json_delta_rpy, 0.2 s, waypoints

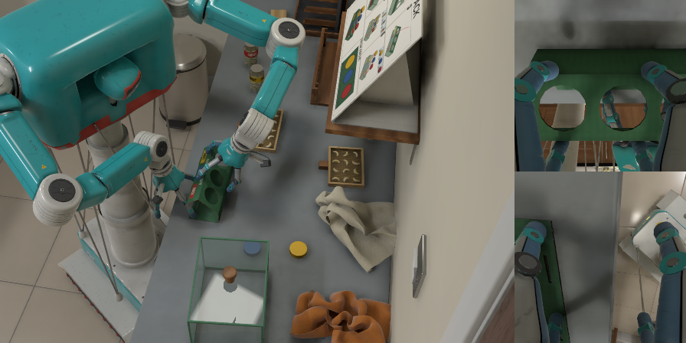R 333 10 -3, 20 16 -97, -97 14 -18, 126, tips 0 -73 123, 72 0 123, 0 72 123, -73 0 123. L 378 120 74, -38 -28 -88, 92 -20 -33, 107, tips 0 59 123, 60 0 123, 0 -61 123, -61 0 123. Base. Camera 1282 -580 1419, -47 44 -76, 68 73 0

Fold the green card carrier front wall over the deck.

{"right": {"position": {"x": -1.0, "y": -1.9, "z": -8.0}, "rotation": {"roll": -1.1, "pitch": 1.7, "yaw": -0.1}, "grip": 0.93, "thumb": {"thumb_x": 0.0, "thumb_y": 9.9, "thumb_z": 3.4}, "index": {"index_x": -0.1, "index_y": 0.0, "index_z": 0.0}, "middle": {"middle_x": 0.0, "middle_y": -0.1, "middle_z": 0.0}, "ring": {"ring_x": 9.1, "ring_y": 0.0, "ring_z": 3.9}}, "left": {"position": {"x": 1.8, "y": 1.0, "z": -1.0}, "rotation": {"roll": 0.1, "pitch": -0.3, "yaw": 0.0}, "grip": 0.83, "thumb": {"thumb_x": 0.0, "thumb_y": 0.5, "thumb_z": 0.2}, "index": {"index_x": -0.3, "index_y": 0.0, "index_z": 0.0}, "middle": {"middle_x": 0.0, "middle_y": 1.2, "middle_z": 0.3}, "ring": {"ring_x": 1.9, "ring_y": 0.0, "ring_z": 0.9}}, "base": {"forward": 0.3, "left": 0.0, "turn_left": 0.0}}
